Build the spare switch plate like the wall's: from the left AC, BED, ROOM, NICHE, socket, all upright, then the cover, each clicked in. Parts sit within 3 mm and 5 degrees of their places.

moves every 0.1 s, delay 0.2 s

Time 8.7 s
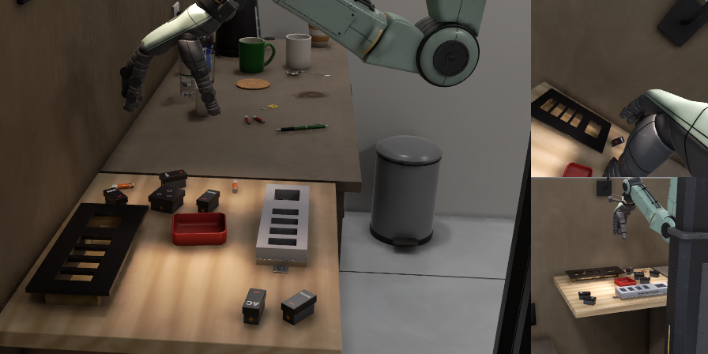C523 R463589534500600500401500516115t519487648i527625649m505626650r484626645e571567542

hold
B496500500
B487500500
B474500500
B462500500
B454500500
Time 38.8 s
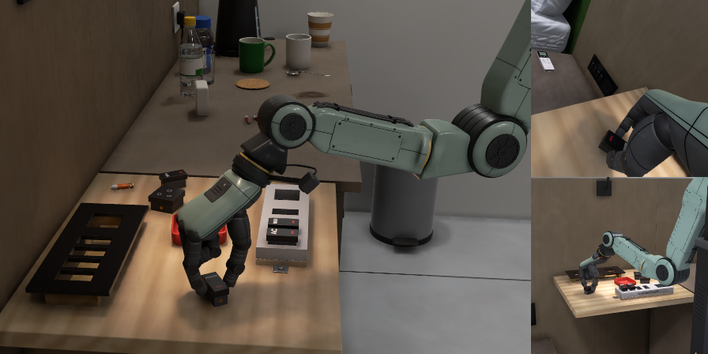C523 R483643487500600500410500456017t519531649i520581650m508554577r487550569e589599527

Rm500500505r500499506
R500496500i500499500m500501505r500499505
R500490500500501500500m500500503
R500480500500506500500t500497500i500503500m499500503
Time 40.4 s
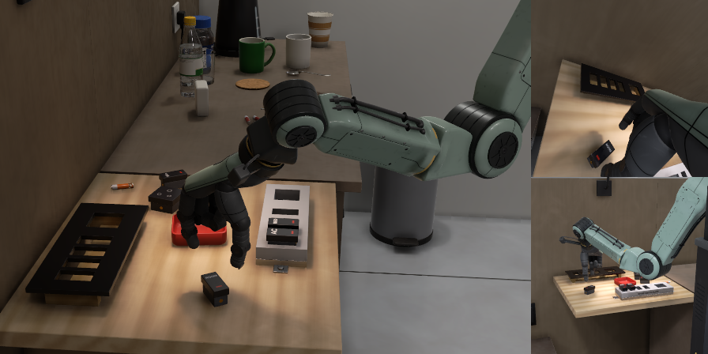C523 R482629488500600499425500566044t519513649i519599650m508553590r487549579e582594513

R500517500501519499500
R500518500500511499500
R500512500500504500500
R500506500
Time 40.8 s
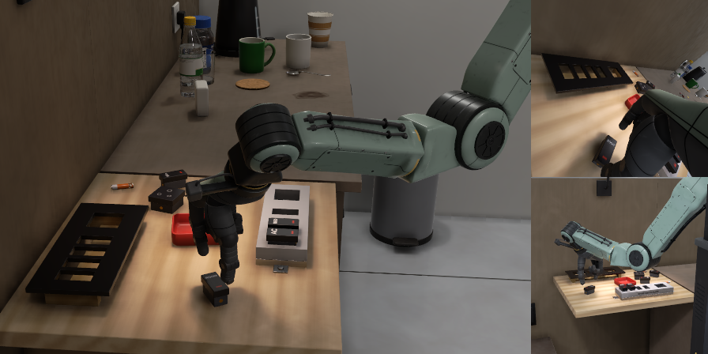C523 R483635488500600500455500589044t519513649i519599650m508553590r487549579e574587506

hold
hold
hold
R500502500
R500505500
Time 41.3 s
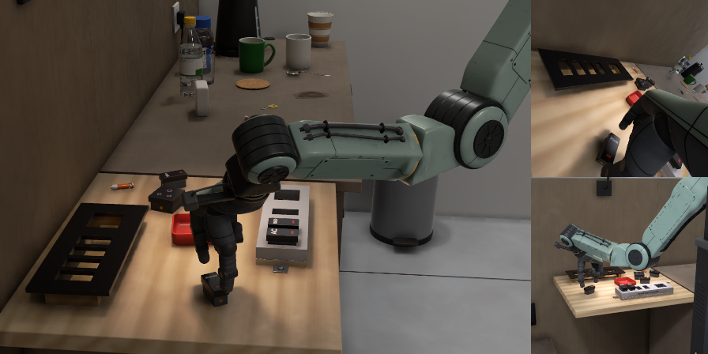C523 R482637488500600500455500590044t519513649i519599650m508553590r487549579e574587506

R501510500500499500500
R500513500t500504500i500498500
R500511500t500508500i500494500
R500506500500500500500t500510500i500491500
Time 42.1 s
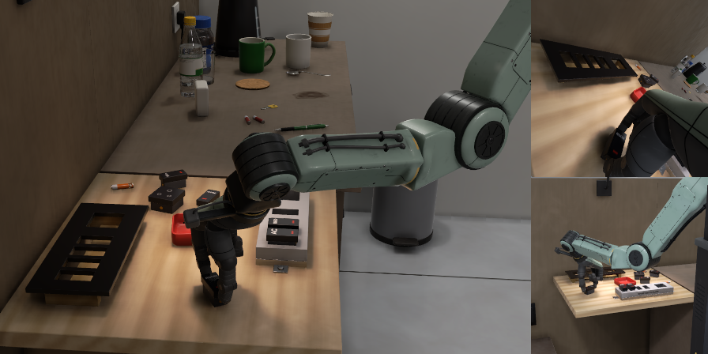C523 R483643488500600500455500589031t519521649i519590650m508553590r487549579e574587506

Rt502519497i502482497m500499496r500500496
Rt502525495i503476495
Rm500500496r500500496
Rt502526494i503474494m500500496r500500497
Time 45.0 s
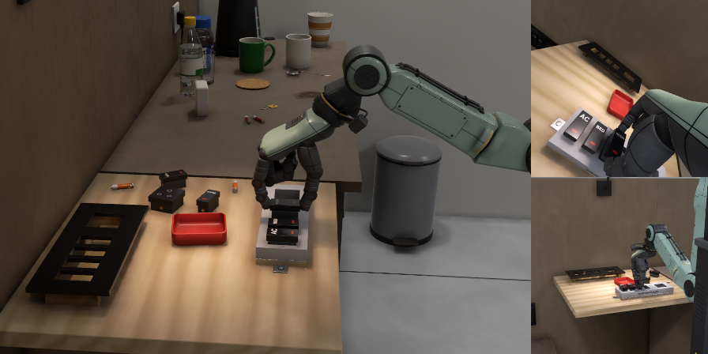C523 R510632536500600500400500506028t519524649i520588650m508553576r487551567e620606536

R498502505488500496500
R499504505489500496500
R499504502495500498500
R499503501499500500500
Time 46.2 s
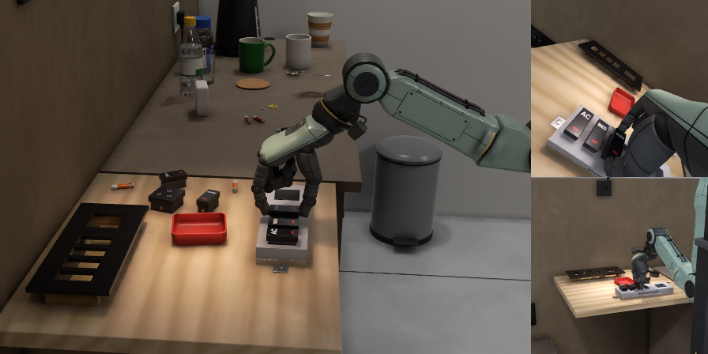C523 R509635536499600499400499507028t519523649i520588650m508553576r487551567e621606536

hold
R500504500
R500506500t502519496i502482496m500501500r500501500
R500508500t501507499i501494499m500501500
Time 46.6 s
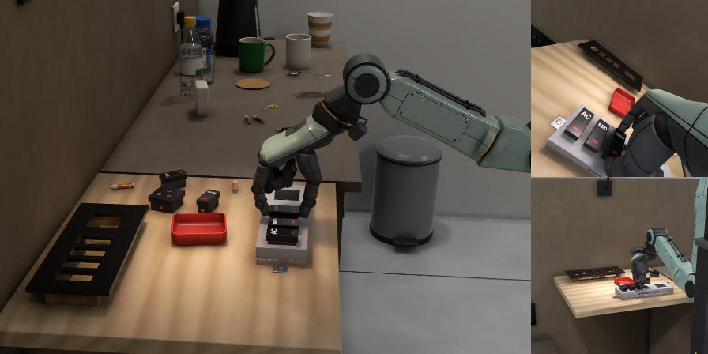C523 R509636536499600499400499507028t519523649i520588650m508553576r487551567e621606536

R500509500t500499500i500501500m500499500r500499500
Rm500499500r500499500
R501503500i500501500
R501501500t500499500i500501500
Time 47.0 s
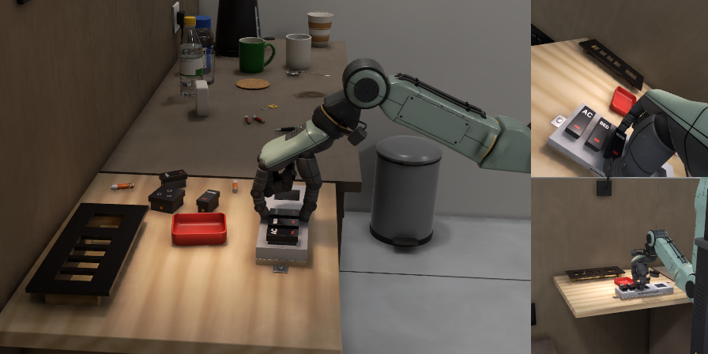C523 R509637536499600499400499507031t519521649i519590650m508553576r487551567e622606536

R501500500t500497500i500503500
Rt500495500i500505500m500500504r500499503
R500500500m500500507r500499506
Rt500498500i500502500m500499509r500500508
Rt501500500m500500507r500499507
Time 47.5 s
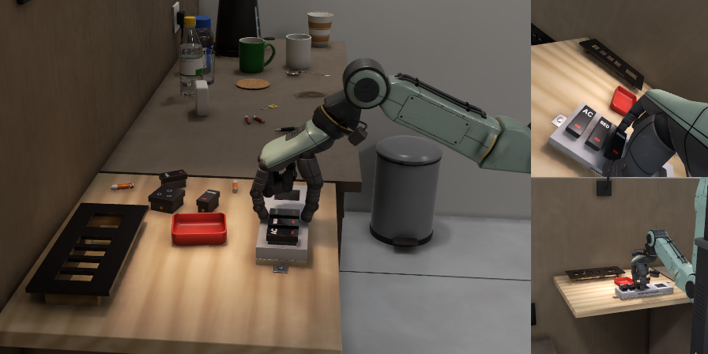C523 R509638536499600499400500507037t519518649i519594650m508553579r487550569e622606536

R500499500m500500506r500499506
R500494500t500501500
R500488500t500498500i500502500
R497482502500504500500t500496500i500504500
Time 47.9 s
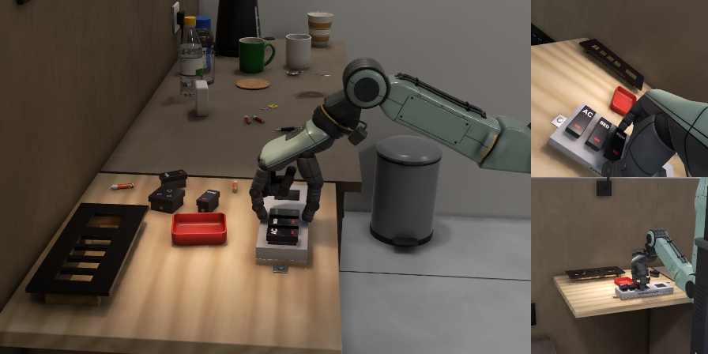C523 R509637536500600499400500507038t520517649i519595650m508552588r487549579e622606536

R494479505499509500500
R489485509497518500500
R484494513495526501500
R480498516494530502500
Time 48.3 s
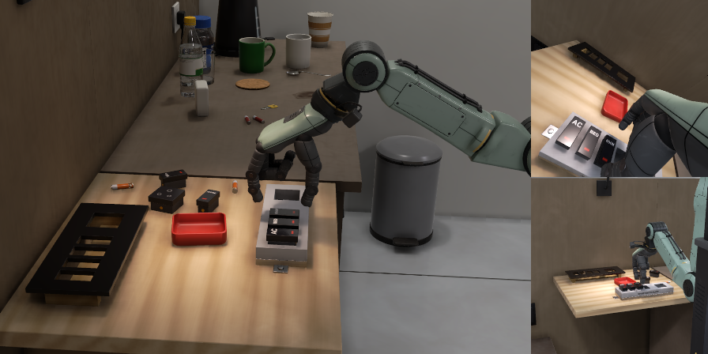C523 R508629538499600498402499517043t520514649i519599650m508552589r487549579e619606537

R479500518495533503500
R479500517496534504500
R480500516496534504500
R480500517496534505500
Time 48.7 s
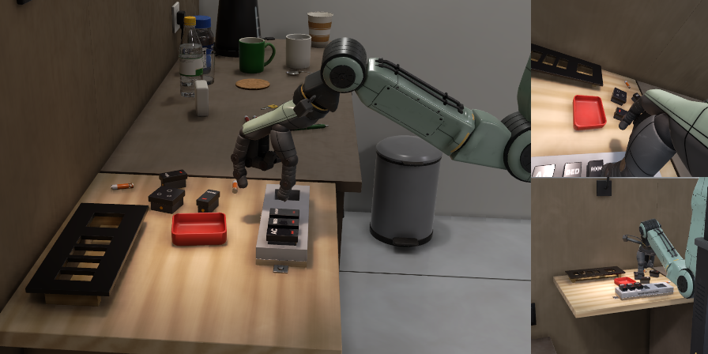C523 R497628546491599490425500566043t520513649i519599650m508552589r487549579e608605536

R479500516497534505500
R480500516498534505500
R480500516499534506500
R479500515500534506500
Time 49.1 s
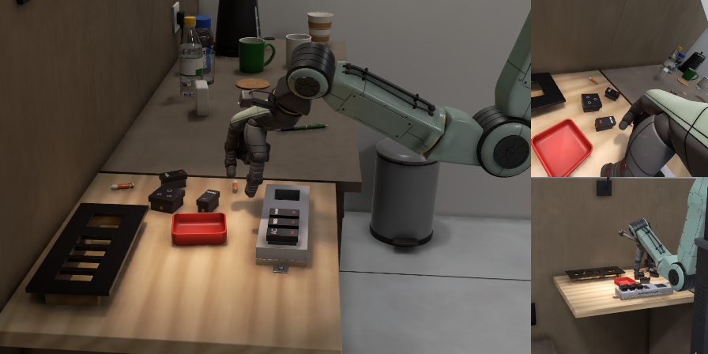C523 R489628552480598492463501593043t520513649i519599650m508552589r487549579e598603535

R479501514500533506500
R481503513501531506500
R484505511501526505500
R489512508501518503500
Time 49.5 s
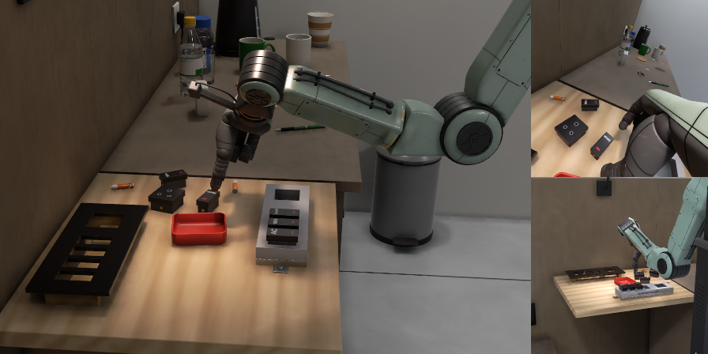C523 R478629560469595506519500598043t520513649i519599650m508552589r487549579e578595532

R494518505501510501500
R498516502500504501500
R500510500
R501505500
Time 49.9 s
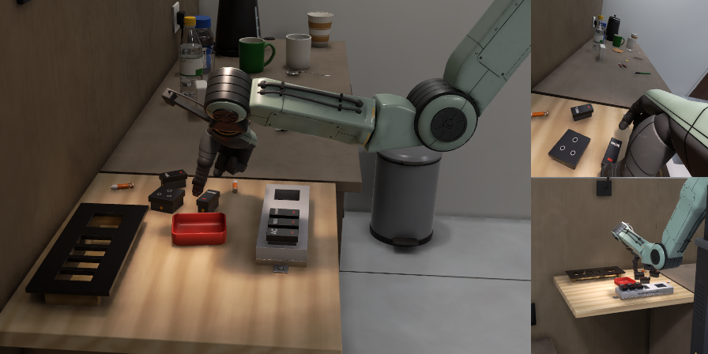C523 R475635563468594513537500593043t520513649i519599650m508552589r487549579e571590532

hold
hold
R500502500
R500505500
R500510500500500499500
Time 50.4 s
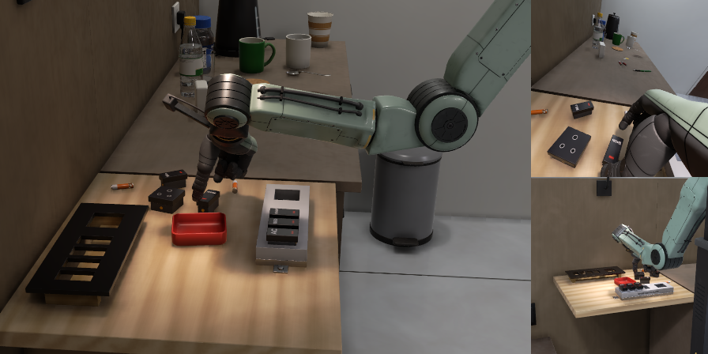C523 R475637563468594513537500593043t520513649i519599650m508552589r487549579e571591532

R500513501t500503500i500498500
R500510501t500506500i500494500
R500506500t500509500i500491500
R500503499t500510500i500490500
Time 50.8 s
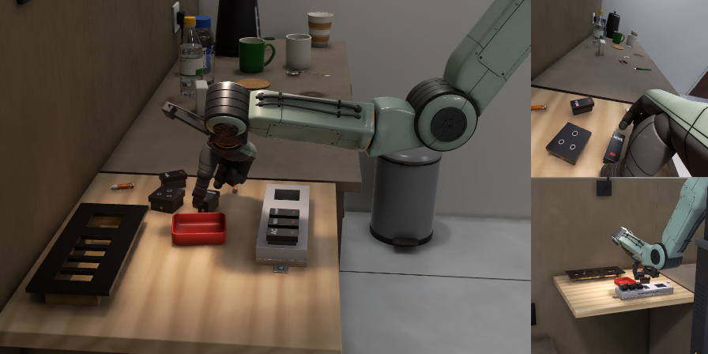C523 R475641563469594513537500593042t520514649i519598650m508552589r487549579e571591532

Rt500505500i500495500
Rt501513498i502487498m500500497r500500497
Rt502522495i503478495m500500496r500500496
Rt502523495i503476495m500500496
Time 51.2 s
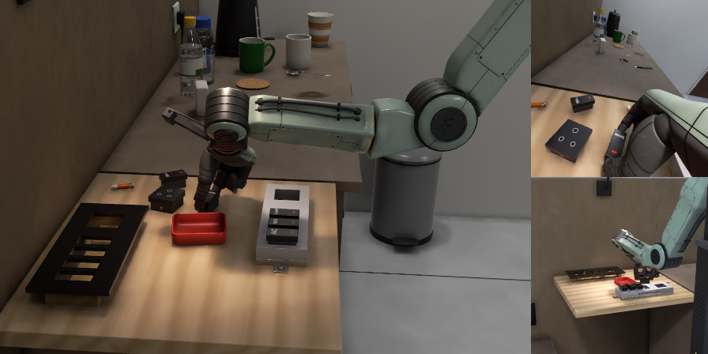C523 R475642563469594513537500593030t519522649i519590650m508552589r487549579e571591532

Rt501525494i503474494m500500496r500500497
Rt502525494m500500496r500500497
Rm500500496r500500497
R500499501m500500496r500501497
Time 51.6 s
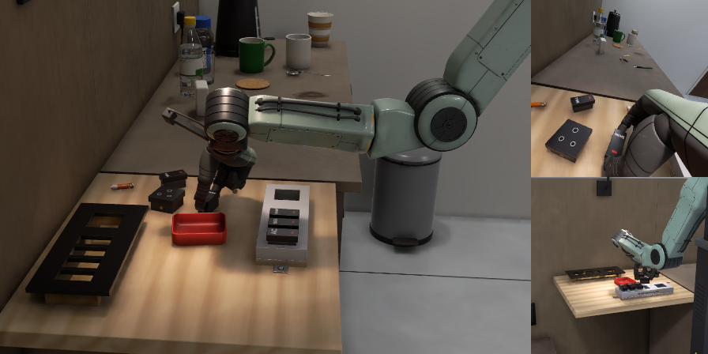C523 R475643563469594513537500593027t520524648i519589650m508552583r487549574e571591532

R500494500m500500496r500501497
R501486500500499500500
R503472499500496500500m500501498r500501497
R505462498500493500500
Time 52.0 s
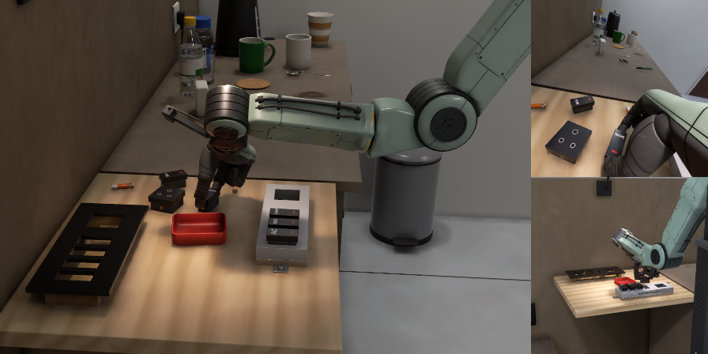C523 R475641563469594512537500593027t520524648i519589650m508553578r487550570e571591532

R509465496500486500500
R514475495501480500500m500501499r499501499
R517485494500475500500
R520494493500470500500
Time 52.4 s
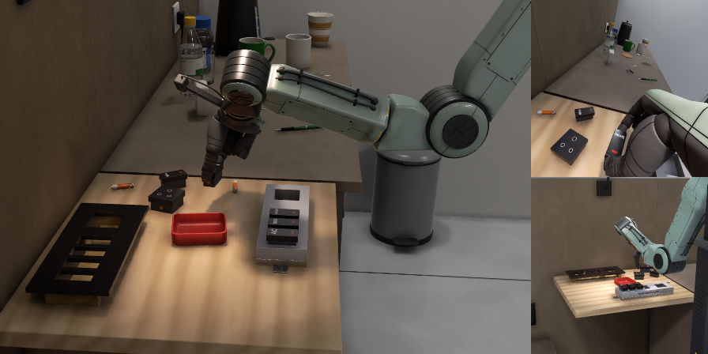C523 R478626561467594507521500598028t520524648i519589650m508554577r487551568e576594532

R522499492500466500500
R522500491500465501500
R522500491500466501500
R521500491500466500500
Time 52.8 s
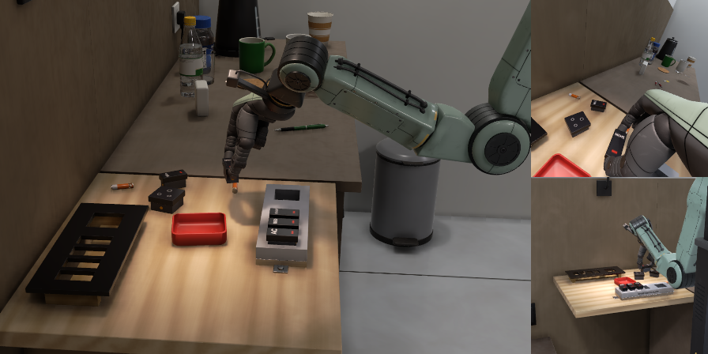C523 R487623557468594491474500596028t520524648i519589650m508554576r486551567e595602535

R520500491500467500500
R520501491499467500500
R520501491499467500500
R520500491499468500500
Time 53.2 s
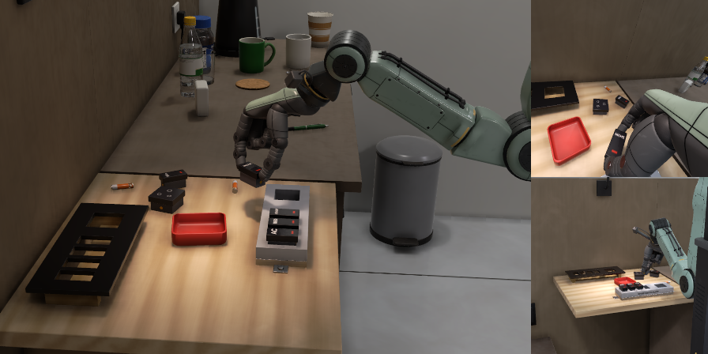C523 R498624552478594475425500566028t520524648i519589650m508554576r486551567e614606538

R519501491499469500500
R517504492500470500500
R514510493500475500500
R509518495499483499500
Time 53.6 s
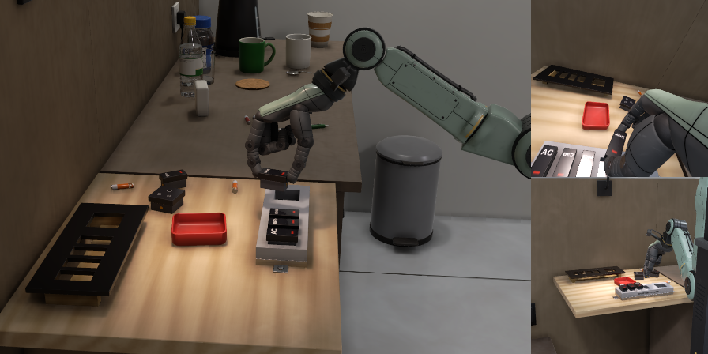C523 R506624548490594468404500529028t520524648i519589650m508554576r486551567e617606539

R505520497499491499500
R502515499
R501508500t501525494
R500503500500500500500
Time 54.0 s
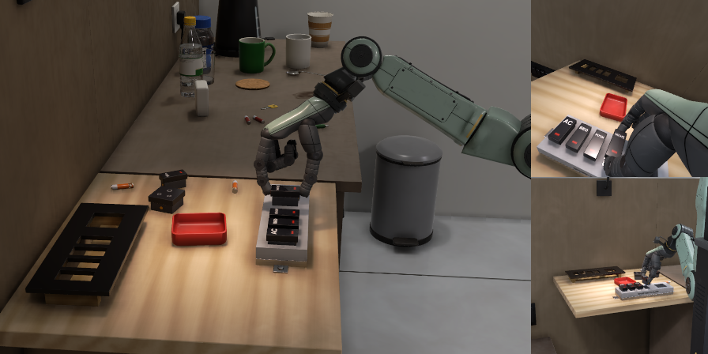C523 R510631546498594466400500506028t520524648i519589650m508554576r486551567e618606539

hold
R500500501
hold
R500501501496500498500
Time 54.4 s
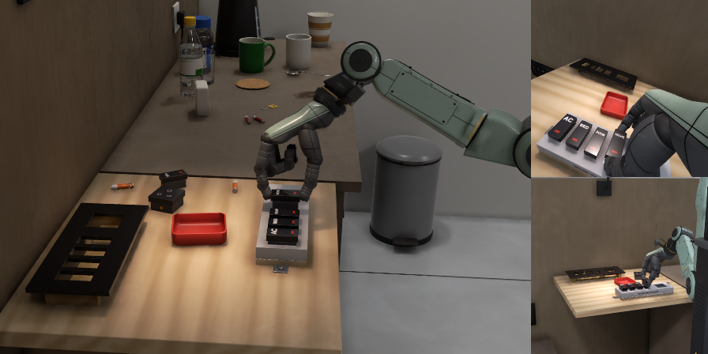C523 R510632546498594466400500506028t519524648i519589650m508554576r486551567e618606539

R500503503489500496500
R499504504487500496500
R499505503492500498500
R499503501498500499500
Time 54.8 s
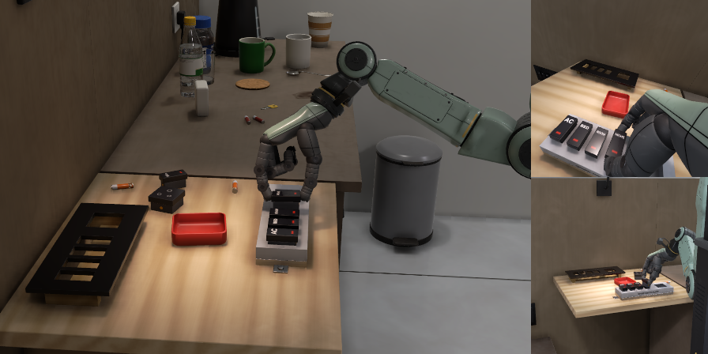C523 R510633547501590456400504506028t519524648i519589650m508554576r486551567e616606540

R498501501501500500500
R498501501504500501500
R500502498508500503500
R502503496509501504500
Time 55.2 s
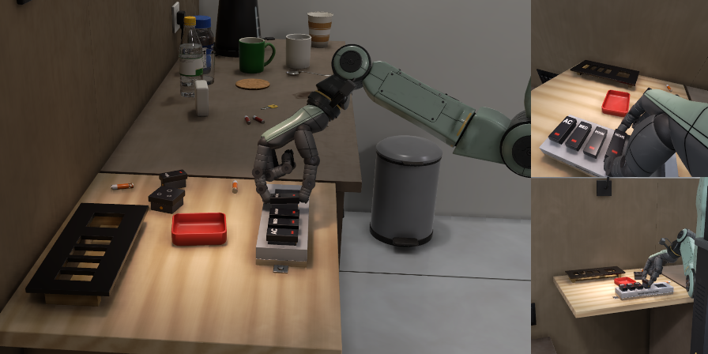C523 R510634547502589454400506506028t519524648i519589650m508554576r486551567e614606541

R502504496507501503500
R502503497504500502500
R501502499
hold
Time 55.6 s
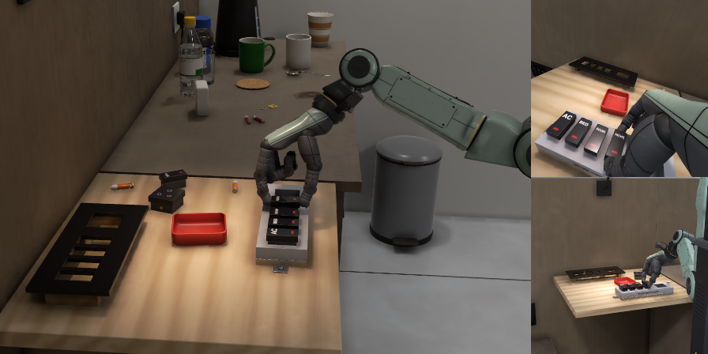C523 R510635546498593464400500507028t519524648i519588650m508554576r486551567e619606539

hold
R500504500
R500507500t501519496i503481496
R501508500t500507499i501494499
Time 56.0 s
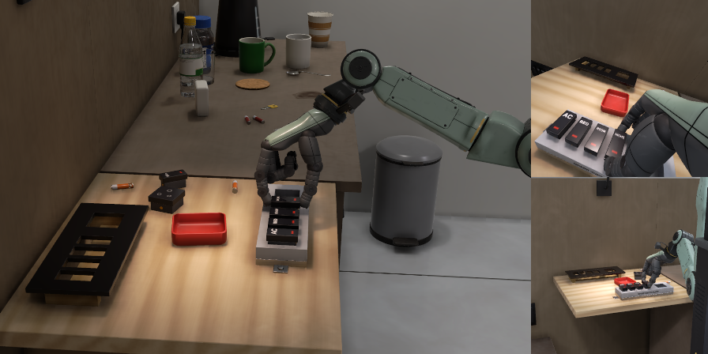C523 R510636546497593464400500507028t519524648i519588650m508554576r486551567e619606539

R501509499t499500500i500501500
Rt500499500
hold
R500502499t500499500i500501500
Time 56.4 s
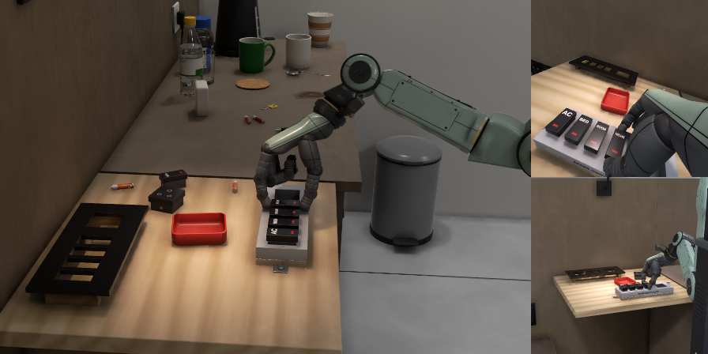C523 R510637546497593464400499507031t520523648i519590650m508554576r486551567e620606538

R500501499t500497500i500502500
Rt499494500i500505500m500499504r500499503
R501500500t499494500i500504500m500498508r500499506
Rt499495500i500502500m500498509r501499506
Rm500500507r501499507
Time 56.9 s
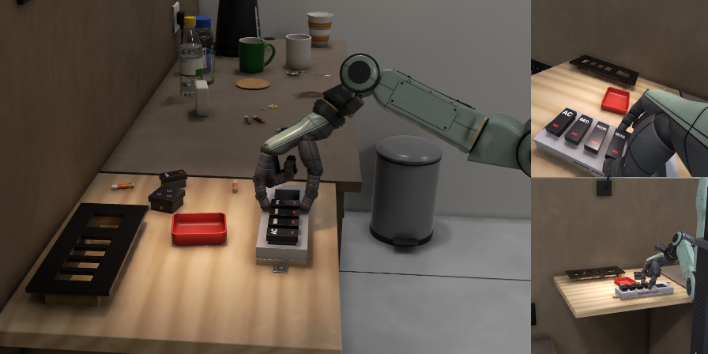C523 R510637546497593464400500507034t520520648i519593650m508554577r486551568e620606538

Rt500501500m500500505r500499506
R500495500m500500504r500499505
R499488500t500499500i500502500
R496481501500504500500t500496500i500504500
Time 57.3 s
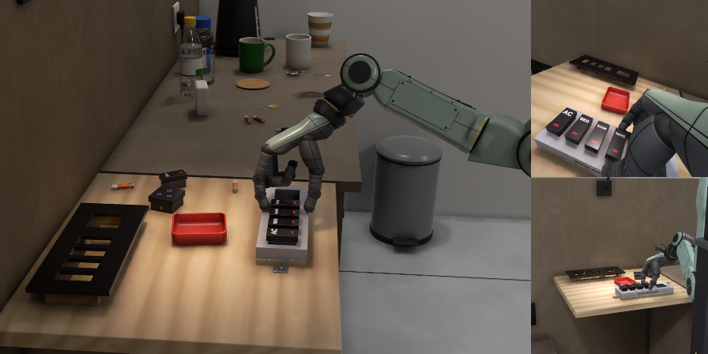C523 R510637546498593464400500507038t519516648i519595650m508552588r486549578e620606538

R492478503500509500500
R484486506500517500500
R476495508500524500500
R472499509500528500500
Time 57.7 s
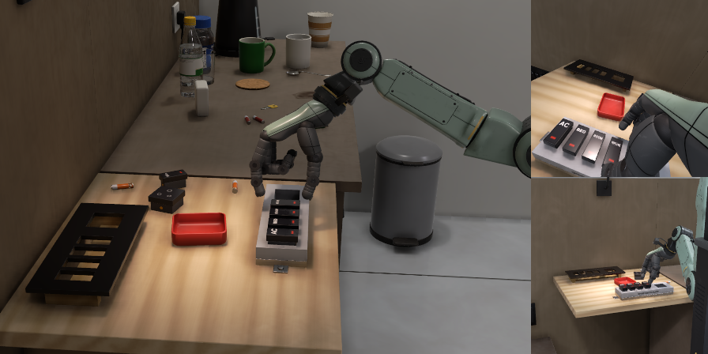C523 R507629547494593465401500517043t519513648i519599650m508552589r487549580e618606539

R471499510501530500500
R471500510501530500500
R470500509501530500500
R470501509501531500500
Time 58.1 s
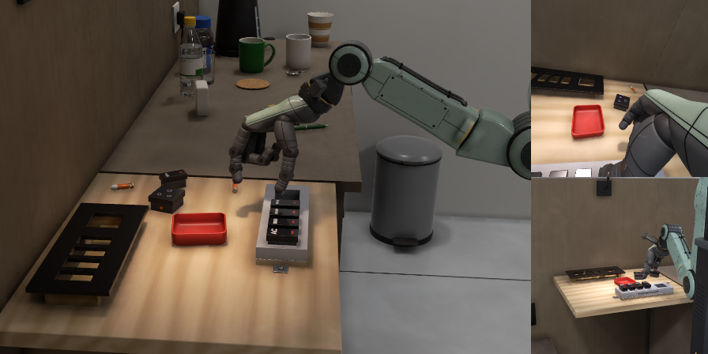C523 R496629551482593469415501552044t519513648i519599650m508552590r487549580e614606539

R468501510501532500500
R467500510501532500500
R467500509501533499500
R468500509501532499500
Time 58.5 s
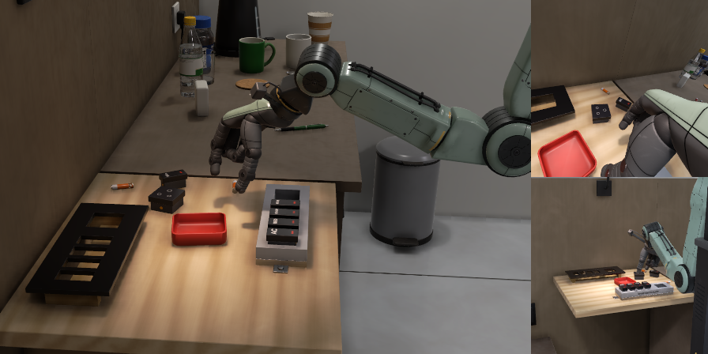C523 R480629556469594483453501589044t519513648i519599650m508552590r487549580e595602537

R471500508501528500500
R474500507500525500500
R477500507500522500500
R480501506500519499500
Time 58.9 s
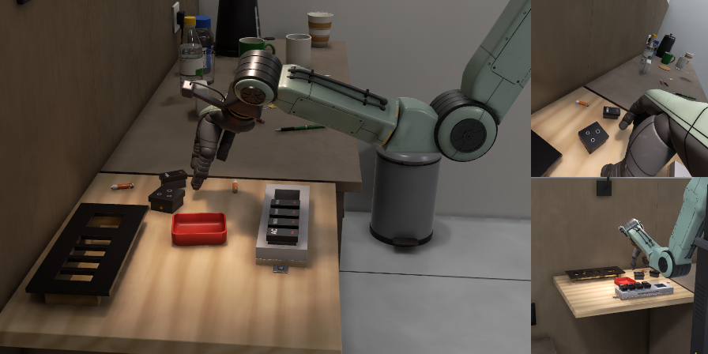C523 R468629560466594498493500600044t519513648i519599650m508552590r487549580e578595535

R482503505500517499500
R484505505500515500500
R489513503500511500500
R494518502500507500500
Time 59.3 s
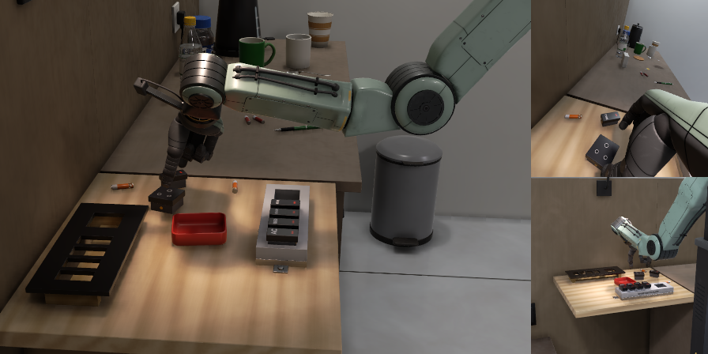C523 R458630564467594508524500597044t519513648i519599650m508552590r487549580e560582533

R498514501
R500508500
hold
R500501500
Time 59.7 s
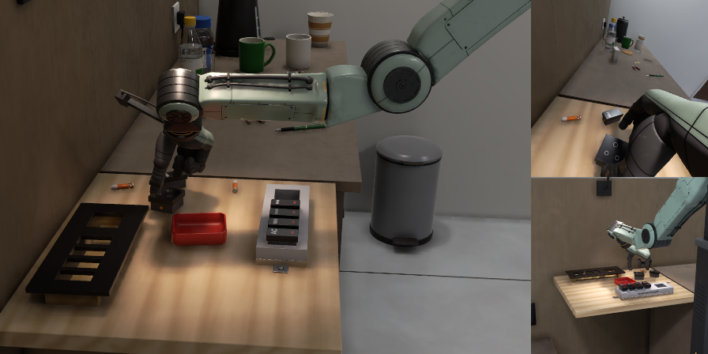C523 R455636565468594512536500593044t519513648i519599650m508552590r487549580e552575532

hold
hold
R500502500
R500505500
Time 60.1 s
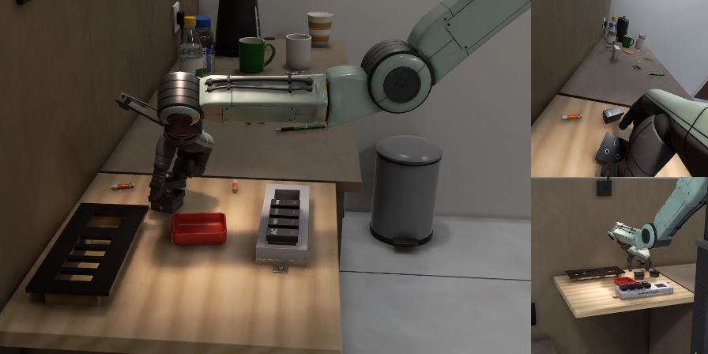C523 R455637565468594512536500593044t519513648i519599650m508552590r487549580e552575532

R500509500
R500512500t500503500i500498500
R500511500t500507500i500494500
R500507500t500510500i500491500
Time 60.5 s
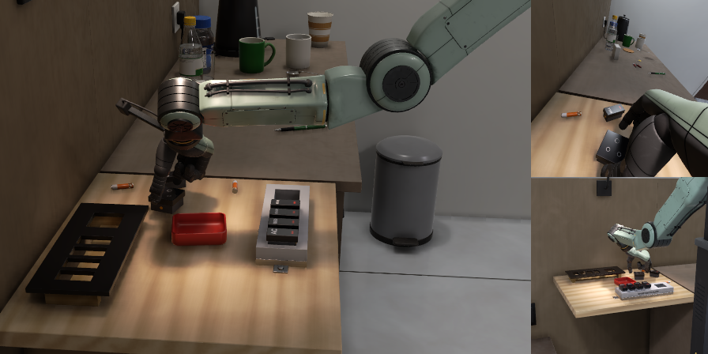C523 R455640565468594512536500593044t519513648i519599650m508552590r487549580e551575532

Rt500510500i500490500
Rt501502500i501497500
Rt501509499i501490499m500500497r500500497
Rt502519496i503481496m500500496r500500496
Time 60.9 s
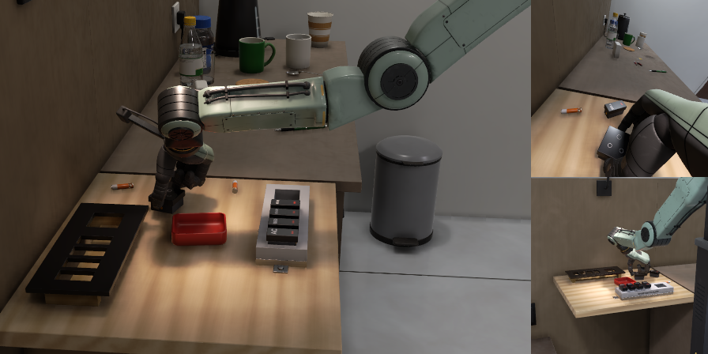C523 R455643565468594512535500593030t519522648i519591650m508552589r487549580e550574532

Rt502524495i503477495m500500496
Rm500500496r500500497
Rt502525494i503475494m500500496r500500497
Rm500500496r500500497
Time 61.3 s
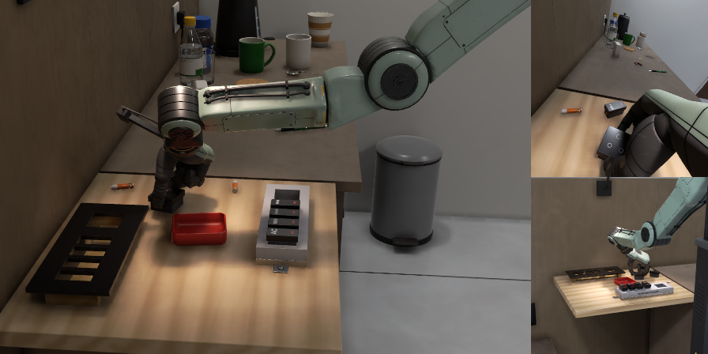C523 R455643565468594512535500593028t520524648i520589650m508552585r487549576e550574532

R500499500m500500496r500501497
R500494500
R501487500m500500497r500501497
R503477500500498500500
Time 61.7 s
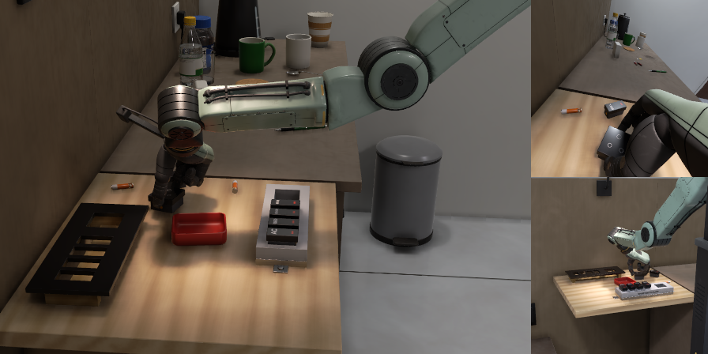C523 R455642565468594512535500593027t520524648i519589650m508552580r487549572e550574532

R505468500500496500500m500501498r500501497
R507469500500493500500
R512478500500489500500
R516485501501486500500
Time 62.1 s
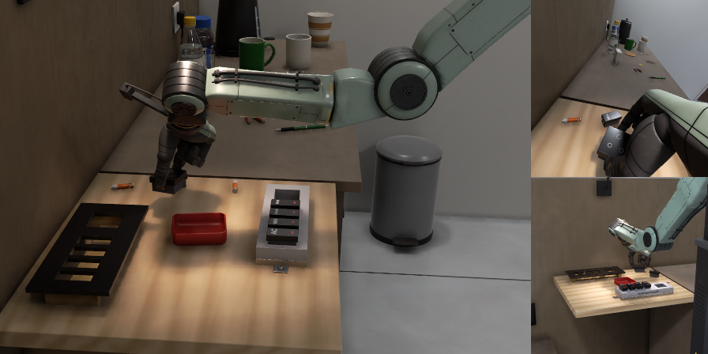C523 R457629565467594510529500596028t520524648i519589650m508553577r487551568e556580533

R517487501501484500500
R520492501500481500500
R524498501500478500500
R526500502500475500500
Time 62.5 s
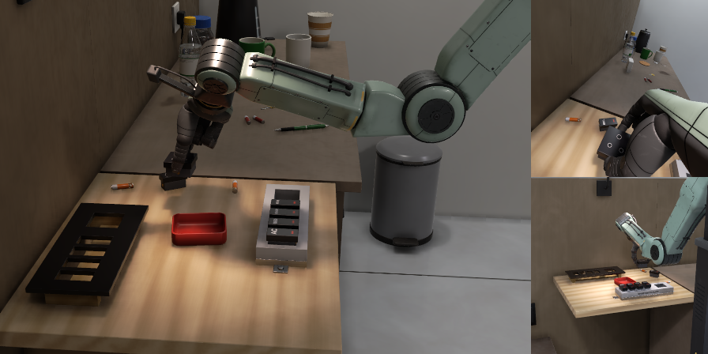C523 R463624564466594503509500600028t520524648i519589650m508553577r487551568e567588534

R529500502500472500500
R532500501500469500500
R533500501500469500500
R531500501500470500500
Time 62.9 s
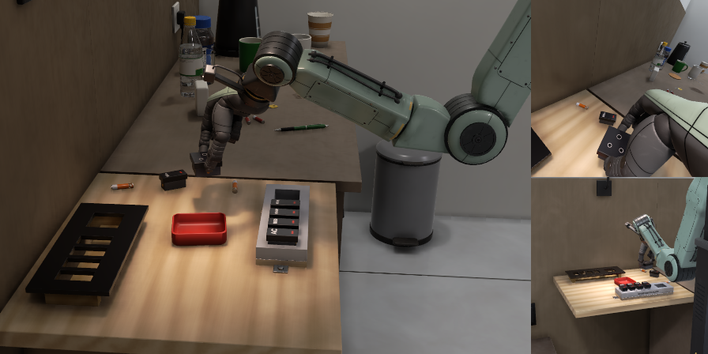C523 R478624564469594487462500593028t520524648i519589650m508553577r487551568e592601539

R530501500500470500500
R529500500500470500500
R530500501499470500500
R530500501499470500500
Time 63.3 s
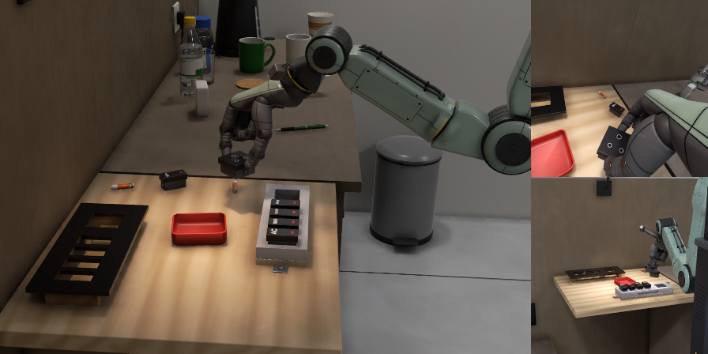C523 R492624564478594475424500565028t520524648i519589650m508553577r487551568e607605541

R529501500500471500500
R528504500500471499500
R525508500500474499500
R517515500499482499500
